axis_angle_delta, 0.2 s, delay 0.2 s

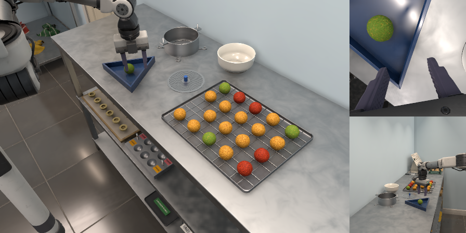R 640 64 914, 0 0 -100, 79 -61 1, 57. Base. Camera 116 -661 1495, 50 52 -69, 68 -73 -6

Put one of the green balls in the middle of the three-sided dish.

position: 1.1 5.9 -0.2; rotation: 0.96 -0.28 0.02 0.7
base: 0.0 0.0 0.0
